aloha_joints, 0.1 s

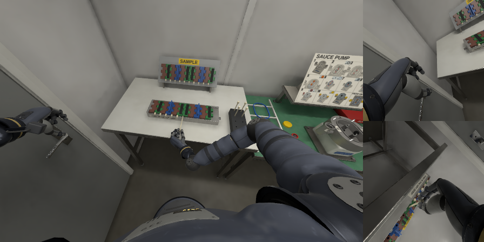R joints 56 26 -121 98 -43 -77 27, 521 -83 48, 93 -37 -7, 35 92 -18, 3, tips 15 36 125, 24 54 126, 6 55 125, -10 41 60, -21 40 54. L joints 79 94 -82 130 50 -48 52, 479 375 286, 26 0 -97, -97 0 -26, 29, tips 15 -17 125, 15 -77 125, 6 -44 74, -10 -40 66, -22 -39 60. Torso joints 820. Base. Head -11 52. Camera 124 -14 665, 60 -12 -79, -19 -98 0
[1.379, 1.648, -1.435, 2.273, 0.874, -0.837, 0.908, 0.30, 0.015, -0.017, 0.125, 0.015, -0.077, 0.125, 0.006, -0.044, 0.074, -0.010, -0.040, 0.066, -0.022, -0.039, 0.060, 0.975, 0.453, -2.111, 1.708, -0.744, -1.341, 0.477, 0.03, 0.015, 0.036, 0.125, 0.024, 0.054, 0.126, 0.006, 0.055, 0.125, -0.010, 0.041, 0.060, -0.021, 0.040, 0.054, 0.820, 0.000, 0.000, 0.000, -0.196, 0.908]

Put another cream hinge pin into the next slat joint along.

[1.379, 1.647, -1.435, 2.273, 0.874, -0.837, 0.908, 0.30, 0.015, -0.017, 0.124, 0.015, -0.077, 0.125, 0.006, -0.044, 0.074, -0.010, -0.040, 0.066, -0.021, -0.040, 0.059, 0.982, 0.458, -2.108, 1.696, -0.743, -1.321, 0.486, 0.00, 0.015, 0.049, 0.121, 0.022, 0.047, 0.124, 0.006, 0.050, 0.123, -0.011, 0.042, 0.059, -0.021, 0.040, 0.054, 0.820, 0.000, 0.000, 0.000, -0.195, 0.908]
